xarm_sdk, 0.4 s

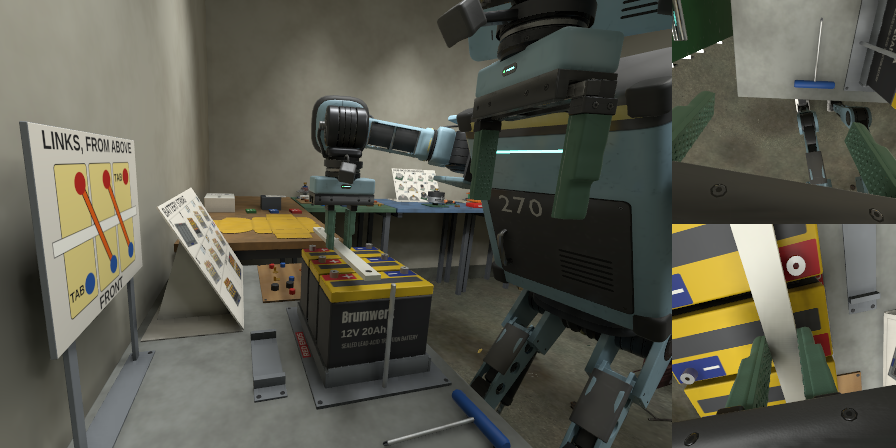R 487 -145 208, 0 0 -100, 99 -16 0, 23. L 471 176 333, -1 0 -100, -34 -94 0, 110. Base. Camera 751 364 352, -44 -88 -19, -90 44 5
right.set_servo_cartesian([487.3, -145.1, 208.1, 179.8, 0.2, 80.6])
right.set_gripper_position(178)
left.set_servo_cartesian([470.5, 176.4, 332.7, 179.8, 0.5, -20.1])
left.set_gripper_position(846)
base.move(0.0, 0.0, 0.0)

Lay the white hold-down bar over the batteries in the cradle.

right.set_servo_cartesian([441.6, -145.0, 203.5, 180.3, 0.2, 80.6])
right.set_gripper_position(0)
left.set_servo_cartesian([470.3, 176.1, 333.4, 179.9, 0.4, -20.1])
base.move(0.2, 0.0, 0.0)
